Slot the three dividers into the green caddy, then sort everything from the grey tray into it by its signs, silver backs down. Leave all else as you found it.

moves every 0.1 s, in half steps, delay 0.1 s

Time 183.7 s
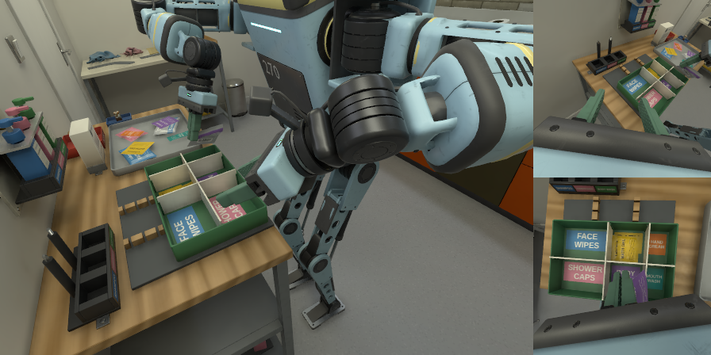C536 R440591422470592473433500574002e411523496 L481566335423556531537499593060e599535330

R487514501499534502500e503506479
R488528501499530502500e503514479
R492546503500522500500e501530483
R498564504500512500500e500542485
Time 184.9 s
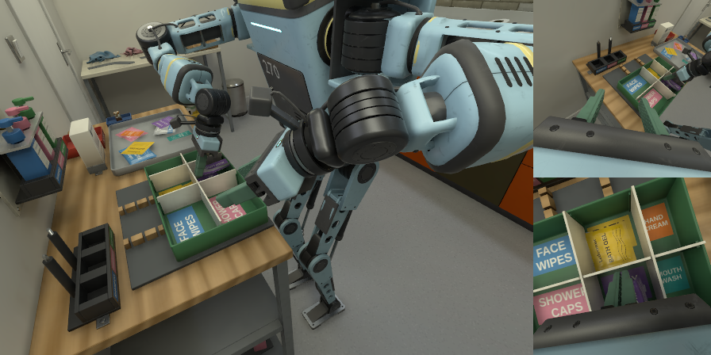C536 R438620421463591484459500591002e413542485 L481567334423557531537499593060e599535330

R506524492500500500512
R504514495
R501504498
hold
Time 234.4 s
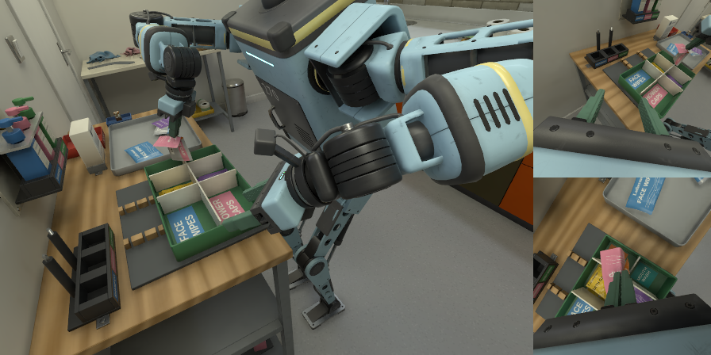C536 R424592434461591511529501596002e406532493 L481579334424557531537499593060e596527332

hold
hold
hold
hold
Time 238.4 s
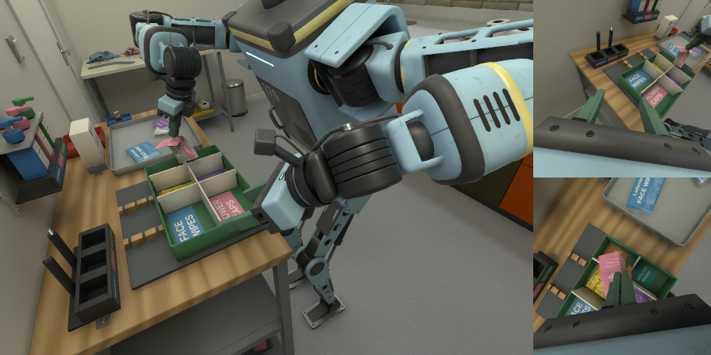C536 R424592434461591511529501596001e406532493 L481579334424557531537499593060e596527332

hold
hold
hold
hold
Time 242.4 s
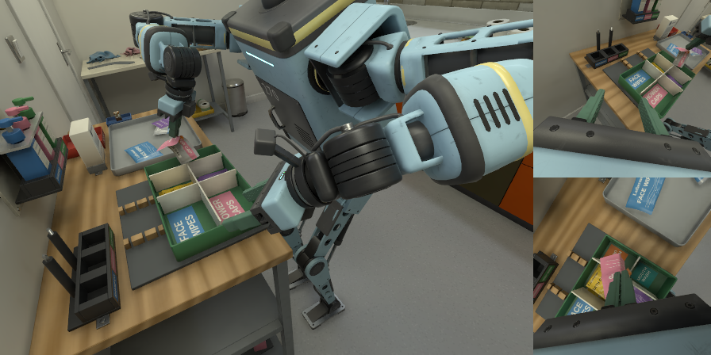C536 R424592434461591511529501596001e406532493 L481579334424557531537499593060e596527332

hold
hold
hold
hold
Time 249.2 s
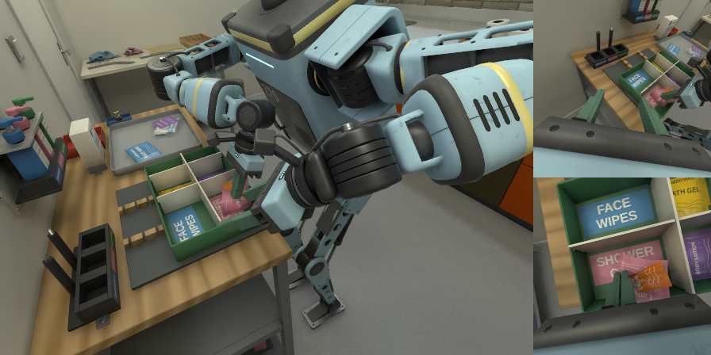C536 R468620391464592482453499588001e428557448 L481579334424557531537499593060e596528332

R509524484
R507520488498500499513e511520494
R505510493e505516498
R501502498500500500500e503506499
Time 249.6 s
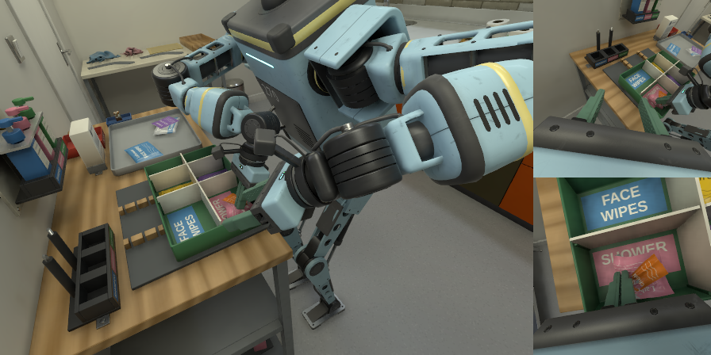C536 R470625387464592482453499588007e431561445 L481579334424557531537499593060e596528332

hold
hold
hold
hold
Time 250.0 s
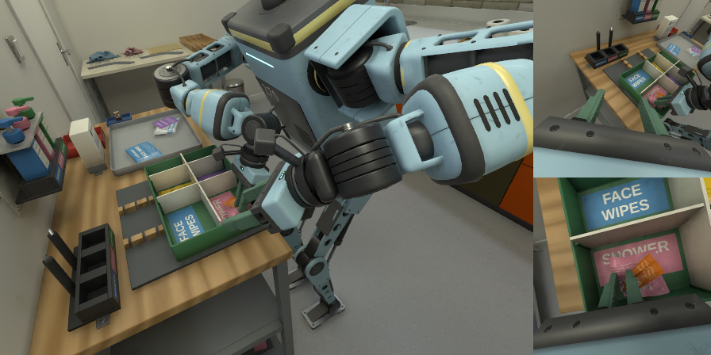C536 R470625387464592482453499588014e432561445 L481579334424557531537499593060e596528332

hold
R500482500
R500458500500500500503
R499434502500496500500
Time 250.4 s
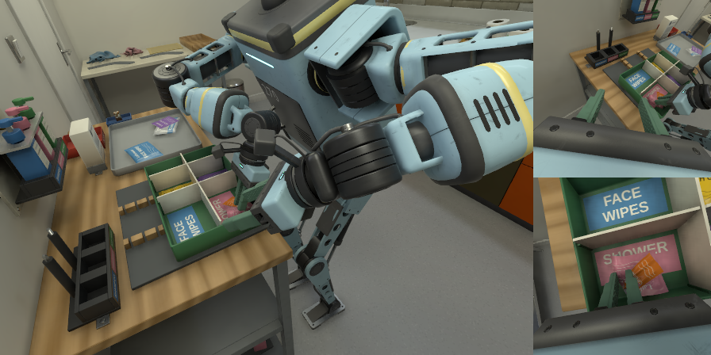C536 R470622387465592482453499588014e431561445 L481579334424557531537499593060e596528332

R499422502503490499505
R499442502506480496500
R498472504508470492506
R496484505508466492500
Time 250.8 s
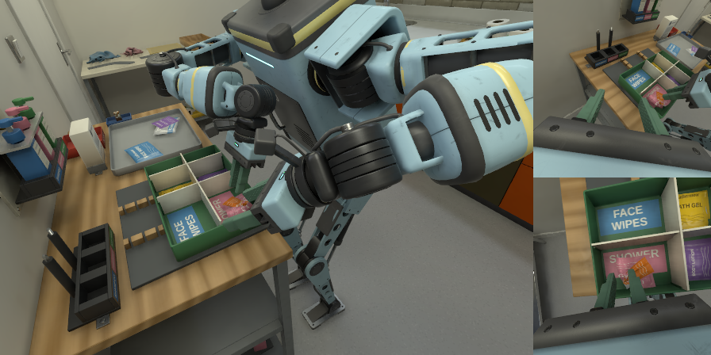C536 R470609387469593481443498582028e429553447 L481579334424557531537499593060e596528332

R498486505508466492506
R498486505508468492500
R498486505508468492506
R498486505508468492500
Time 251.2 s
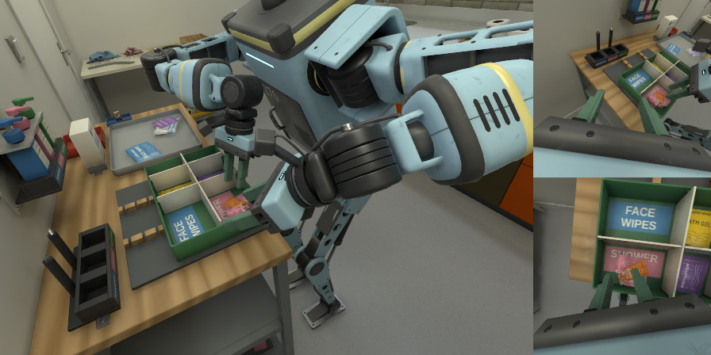C536 R469606389480596480424498565040e424552451 L481579334424557531537499593060e596528332

R498488505508468492500
R498490504505476493500
R499494502504484495500
R499498502
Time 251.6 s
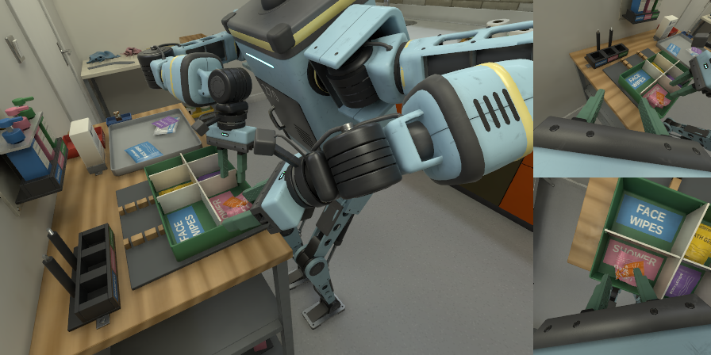C536 R469603390489598481412499548040e422551455 L481579334424557531537499593060e596528332

R500500500500498500503
R500500500
hold
hold
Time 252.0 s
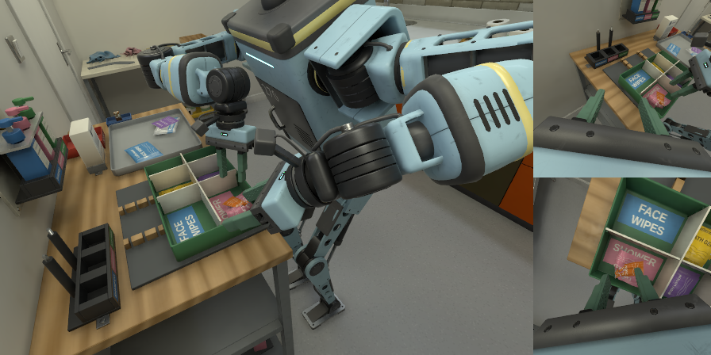C536 R469603390490598481411499546043e421551455 L481579334424557531537499593060e596528332

hold
hold
hold
hold
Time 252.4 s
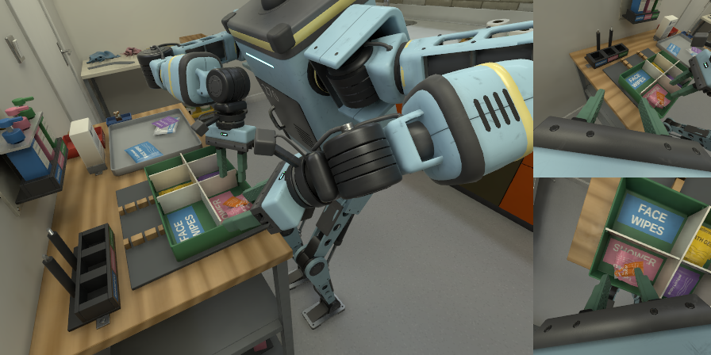C536 R469603390490598481411499546043e421551455 L481579334424557531537499593060e596528332

hold
hold
hold
hold
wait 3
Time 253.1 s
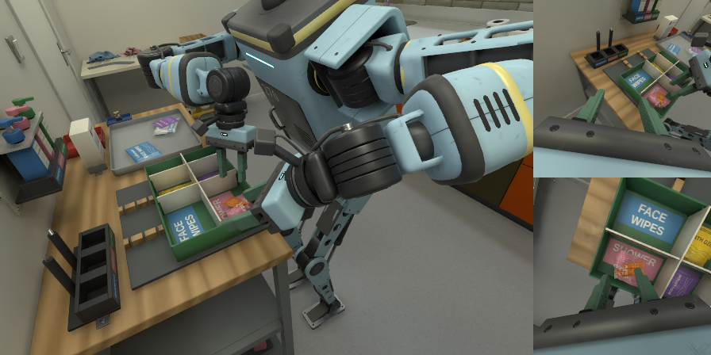C536 R469603390490598481411499546043e421551455 L481579334424557531537499593060e596528332

hold
hold
R490500513500508500500
R476502529499516502500
R461504544498526504500
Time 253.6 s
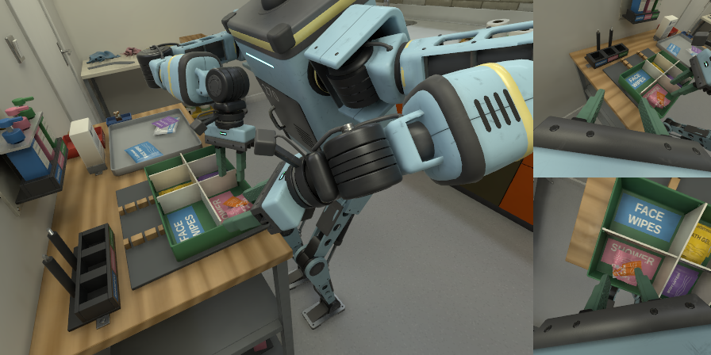C536 R468603392489598482413499549043e420551456 L481579334424557531537499593060e596528332

R450504555496534505500
R446504559496536505500
R447504562497536503503
R446504564498538505500e473494556
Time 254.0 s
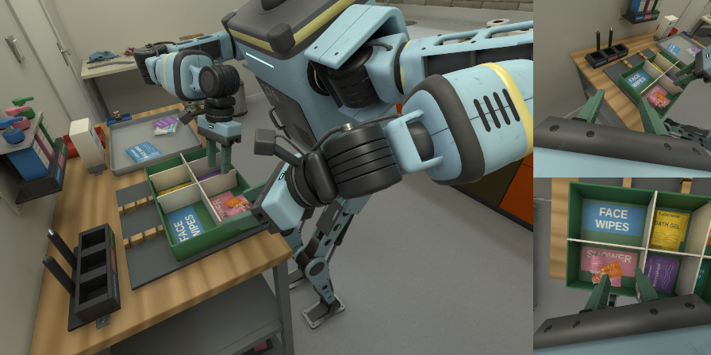C536 R457604404481597482428499569043e414551466 L481579334424557531537499593060e596528332

R447504562498538505500e474492559
R447504562498536505500
R446504564498536504500
R449504563497536503500
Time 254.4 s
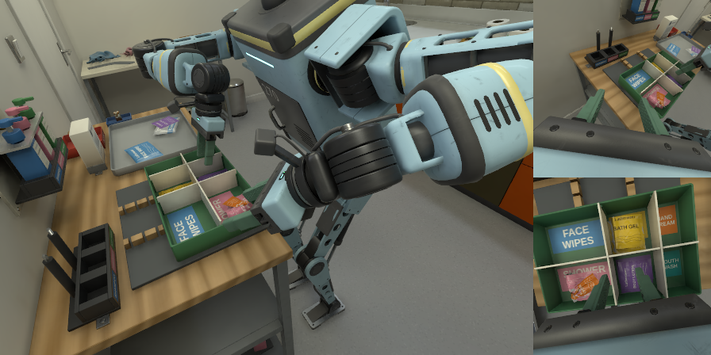C536 R445605418473595486451498587046e408550480 L481579334424557531537499593060e596528332

R448504564497538503500
R449504567498538504500
R449504567500538504500e488498571
R451504568499536502500e495496572
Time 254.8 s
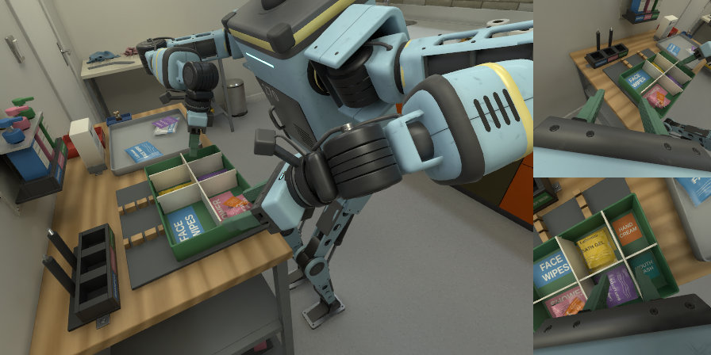C536 R434605433468594493478500598046e405552496 L481579334424557531537499593060e596528332

R452504571499536502500e499500576
R452504575501538503500e502502580
R455504574500538500500e508498578
R455506574501538498500
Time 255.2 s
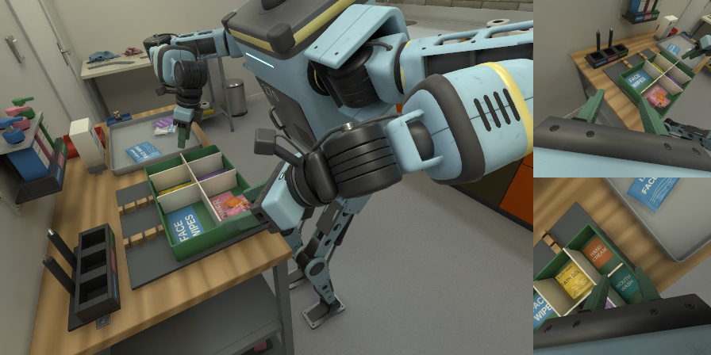C536 R423606449466594502507500600046e404552513 L481579334424557531537499593060e596528332

R455504574500536500500
R454504576500536500500
R454504576502538501500
R455506574501538498500
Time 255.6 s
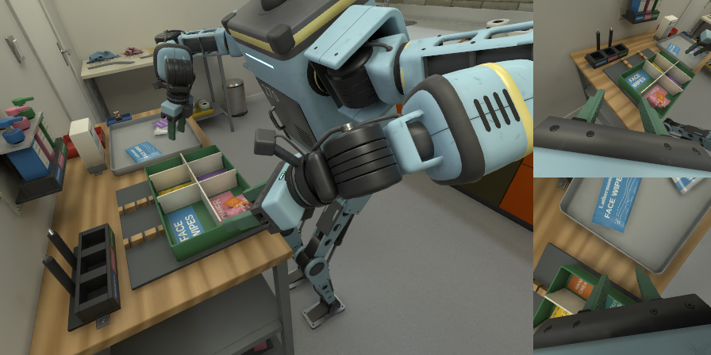C536 R413607466468594511535501594046e408552532 L481579334424557531537499593060e596528332

R457506573499536497500e532494571
R457506573496536498500e536492568
R458504571495538498500e538496563
R459506569495538496500e538498558
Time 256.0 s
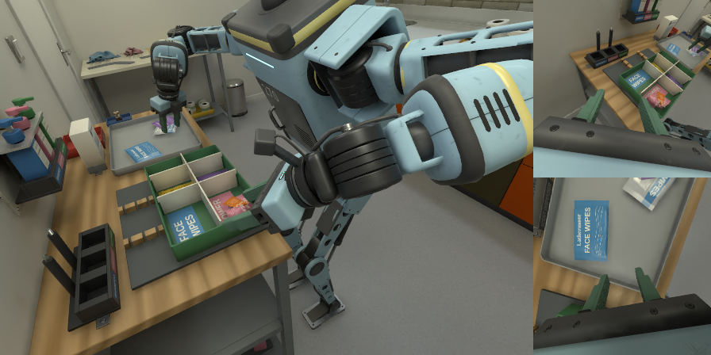C536 R403609483474595518560501580046e415551548 L481579334424557531537499593060e596528332

R459506565493536497500
R460506566491534496500
R463506565489534495500
R462506562489536495500
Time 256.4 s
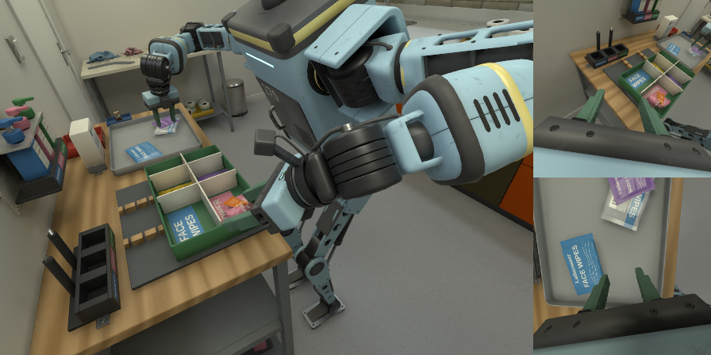C536 R394610498483597517580503560046e424551561 L481579334424557531537499593060e596528332

R461506564487536494500
R460504561487534494500 L500500500
R460504561489534495500
R462506562490534493500
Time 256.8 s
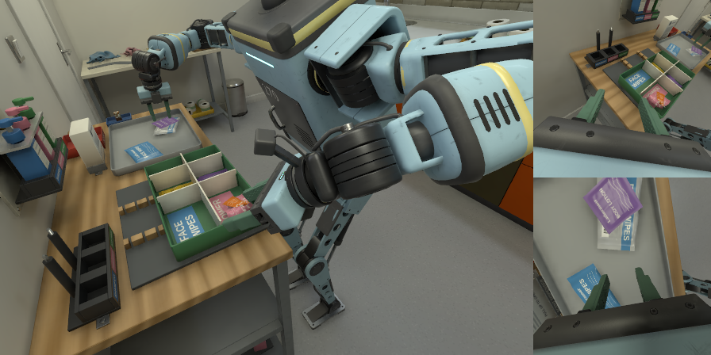C536 R386611512491599511593504536046e433550569 L481579335424557531537499593060e596528332

R462506562487534494500
R461506559489534495500
R466508553491530496500
R476516535493520497500
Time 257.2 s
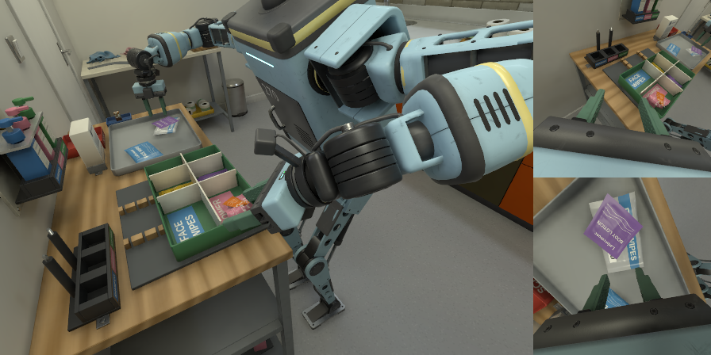C536 R378613526498600504599502510046e437550572 L481579335424557531537499593060e596528332

R488520517496510498500
R497514507
R499504502
hold
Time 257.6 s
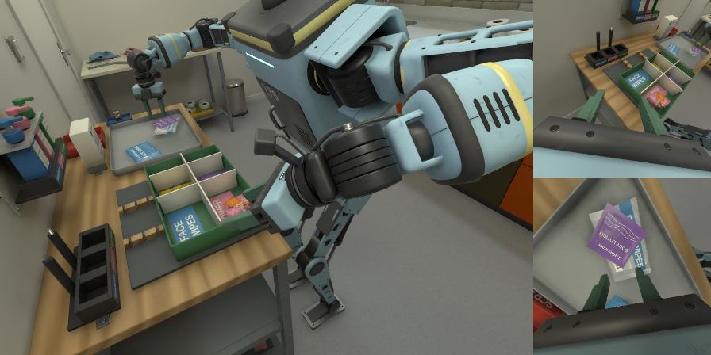C536 R375616529499600501600501503046e438551573 L481579334424557531537499593060e596528332

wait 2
R500522500500502500500
R500542500498502499500
R497550501498502499500
R497546501
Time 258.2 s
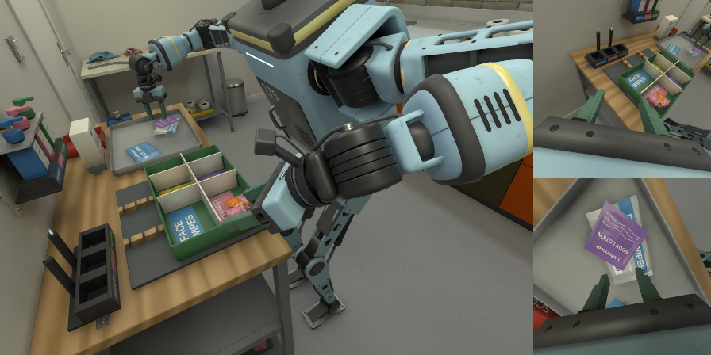C536 R375620530499600501600501502046e437551573 L481579334424557531537499593060e596528332

R500536500
R502524501
R500512500
hold
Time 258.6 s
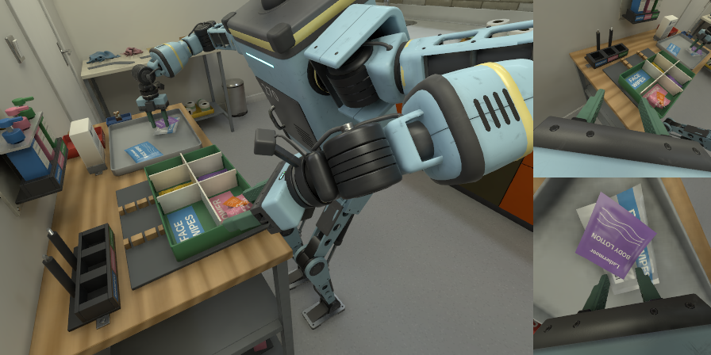C536 R375628530499600501600501501046e436553572 L481579334424557531537499593060e596528332

hold
hold
R502502501
R501502503500500500460
R499502502500500500460
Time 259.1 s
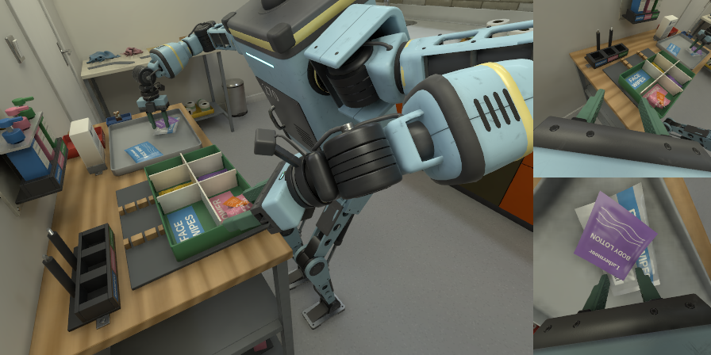C536 R375629530499600501600501501046e436553571 L481579334424557531537499593060e596528332

R500502500500500500460
R500500500500500500490
R500500500500500500493
R500500500500500500492
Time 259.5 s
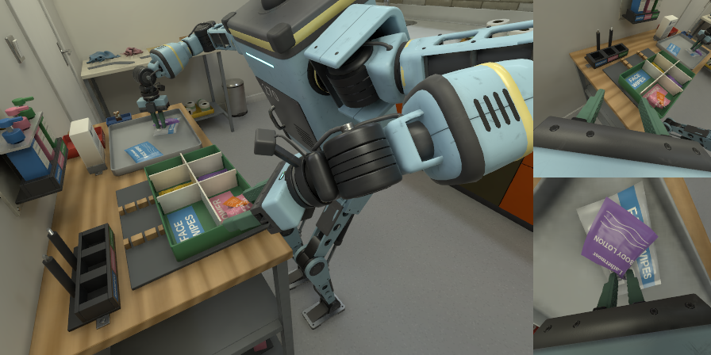C536 R375629530499600501600501502018e436553572 L481579334424557531537499593060e596528332

R500500500500500500494
hold
R500500500498500499495
hold
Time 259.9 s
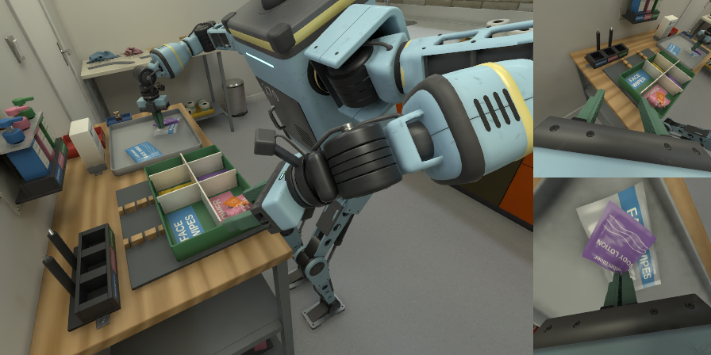C536 R375629530499600501600501502002e436553572 L481579335424557531537499593060e596528332

hold
hold
hold
R500484500
R500466500
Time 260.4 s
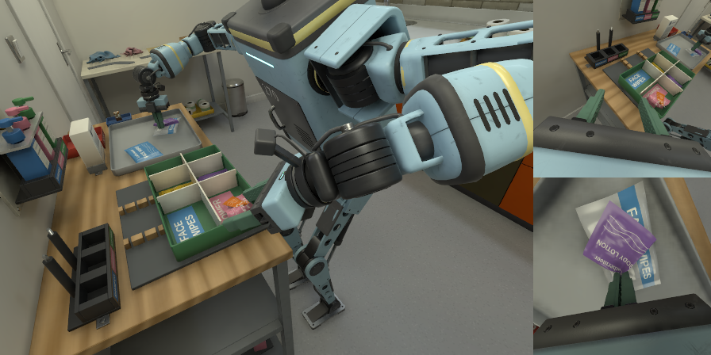C536 R375629530500600500600500502002e436553572 L481579335424557531537499593060e596528332

R500446504
R500434509
R498424514
R500418515502500501500
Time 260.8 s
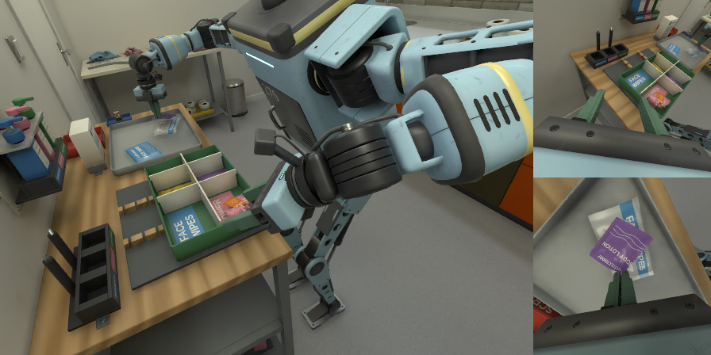C536 R375616531499600500600501502002e438551573 L481579335424557531537499593060e596528332

R504412511504494502500
R510414502505488502500
R517436486508480501500
R526460470512470503500
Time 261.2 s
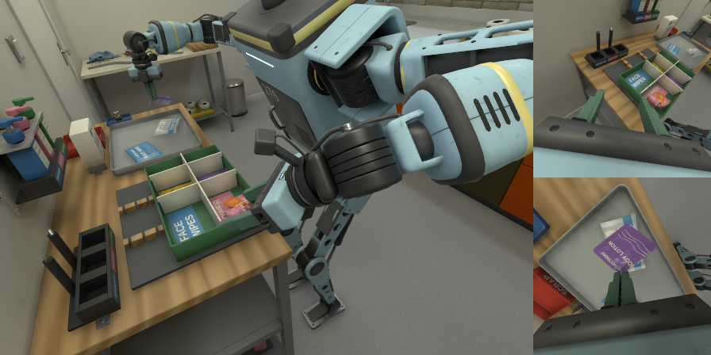C536 R376598533498600503600502508002e441548575 L481579335424557531537499593060e596528332

R530476461512466503500
R529482458511466505500
R529488458511466505500e486492492
R529488458514464504500e484490491
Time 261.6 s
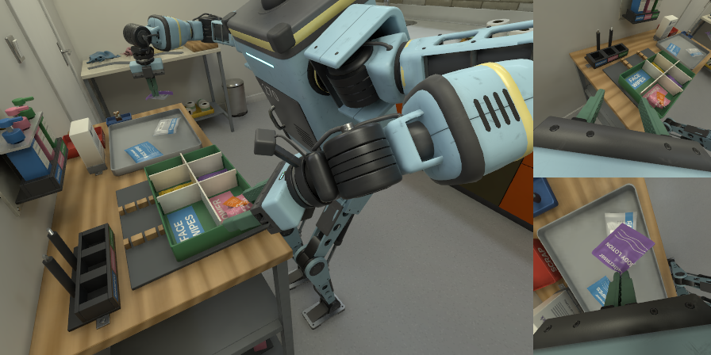C536 R383592524493599511594503533002e439548574 L481579335424557531537499593060e596528332

R527486457512466503500
R526488455511466505500
R522488455509466504500
R521490452509464504500
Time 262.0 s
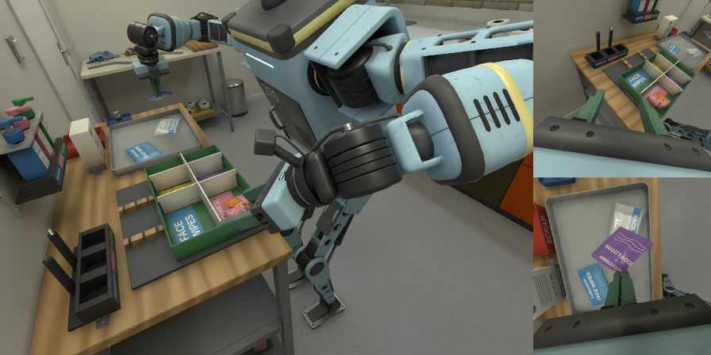C536 R389590514485597517582502557002e435546571 L481579335424557531537499593060e596528332

R518490449507464505500
R516492448507464505500
R514492449505464504500
R510492448504464506500
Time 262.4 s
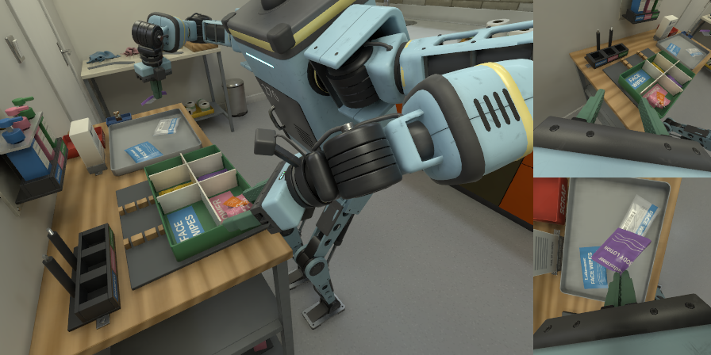C536 R393587503477596518563501577002e430546566 L481579335424557531537499593060e596528332

R509494445502464505500
R510494443502464505500
R510494443503464503500
R511496444501464503500e477488468
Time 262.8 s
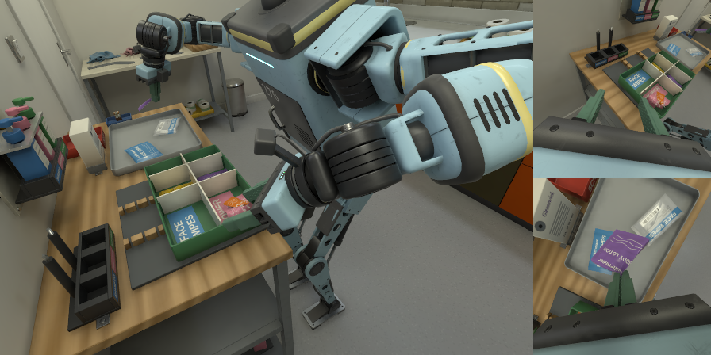C536 R395586491469594513540501592002e424545560 L481579335424557531537499593060e596528332

R516498444501464503500
R520496443501462503500
R525498443500464500500
R527498442501464498500
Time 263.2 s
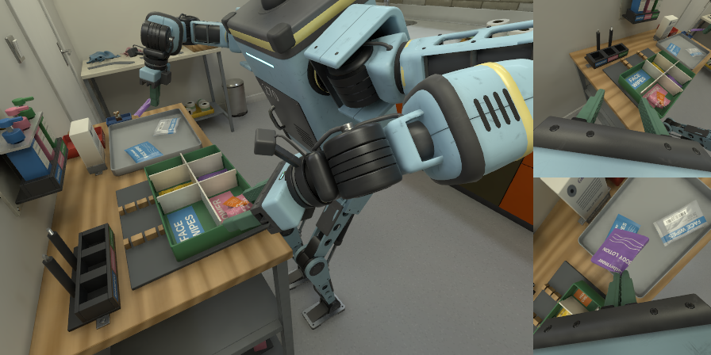C536 R398585478465593504513500599002e418544553 L481579335424557531537499593060e596528332

R532498442502464496500
R536498444500464496500
R539500445500464496500
R542502444501462494500e481492459
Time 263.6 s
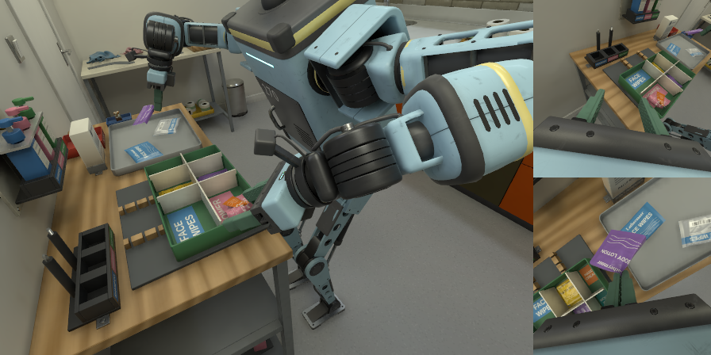C536 R406585465467594496485499599002e413543544 L481579334424557531537499593060e596528332

R542502444502464495500
R543500447502464495500
R544500449503464493500
R546500455503464493500
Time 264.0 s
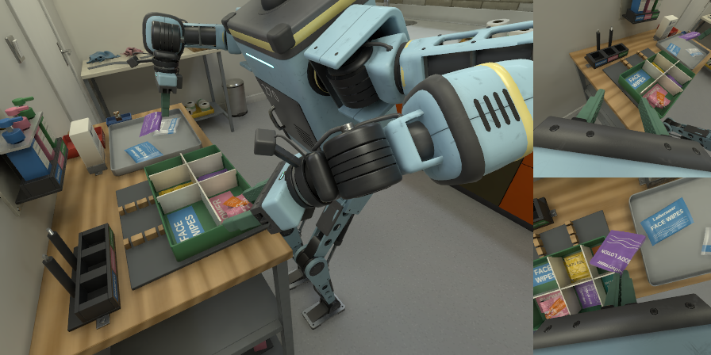C536 R415585453474596489458499591002e409542533 L481579334424557531537499593060e596528332

R545502456505464493500
R546502459506466492500
R549502463508466492500
R549502467508466492500e494492445
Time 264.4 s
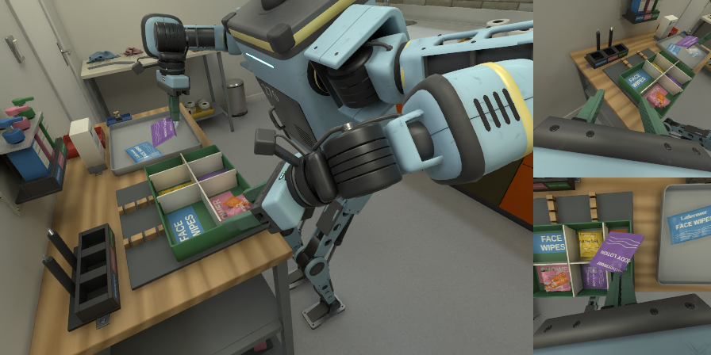C536 R425585443482598487436498576002e406542522 L481579335424557531537499593060e596528332

R550502470510466491500
R550502471510466491500
R550502471510466493500
R549502473510466493500
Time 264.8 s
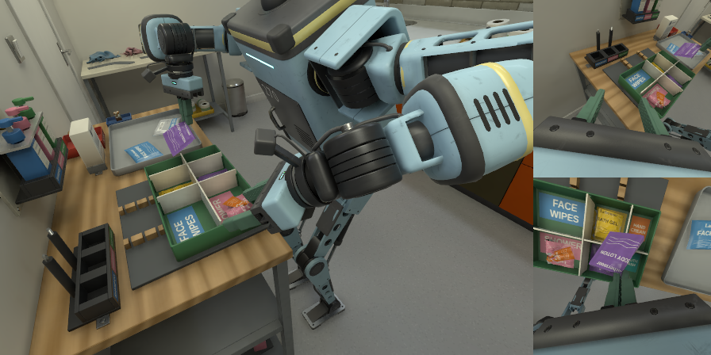C536 R437586436491599492418497557002e404541509 L481579335424557531537499593060e596528332

R549502473510466491500
R544502475510470493500
R526502485506482496500
R509500495
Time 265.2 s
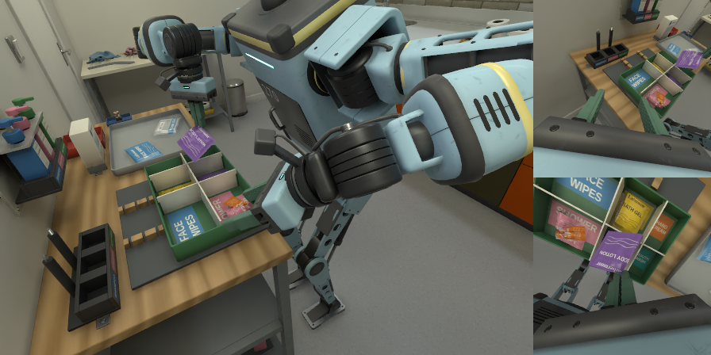C536 R446586431497600498407498536002e405541496 L481579334424557531537499593060e596528332

hold
hold
hold
R509500495501494498500
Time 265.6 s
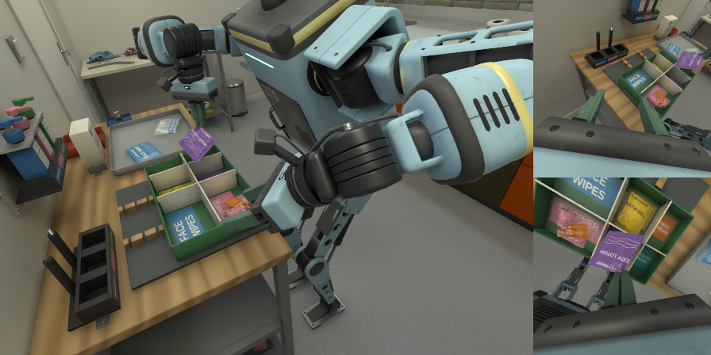C536 R447586431498600498406499535002e405541495 L481579335424557531537499593060e596528332

R517502492503488497500
R512502492
hold
R500500500500498500500
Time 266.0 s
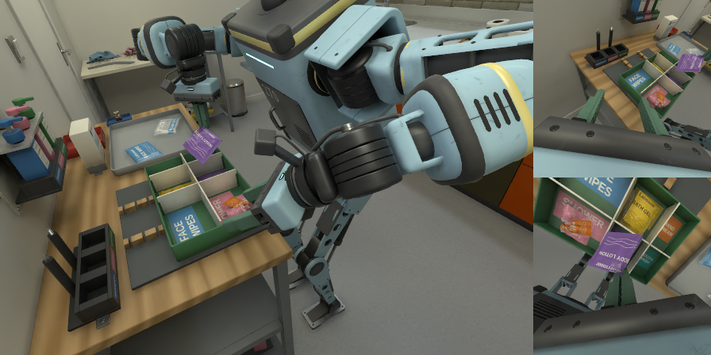C536 R449587429499600499405499530002e405542492 L481579334424557531537499593060e596528332

hold
hold
hold
hold
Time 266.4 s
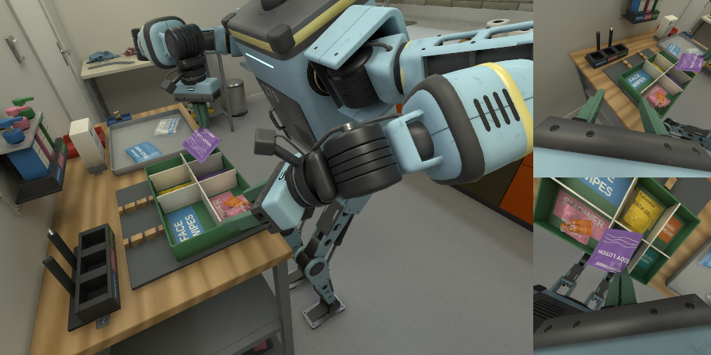C536 R449587429499600499404499529002e405542492 L481579335424557531537499593060e596528332

hold
R498518499500508500500
R495540498500516500500
R493562497500520500500
